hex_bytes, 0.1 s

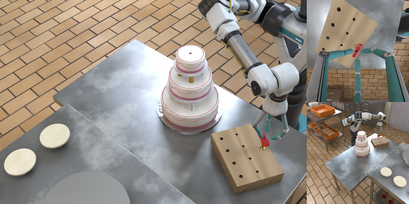R 353 1137 845, 0 100 0, 96 0 28, 34, tips 0 -23 200, 20 11 200, -20 12 199. Base. Camera 1292, -4 74 67, 100 6 0

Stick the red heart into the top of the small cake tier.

809800858800800800CE9800800800800800800800800800800800800
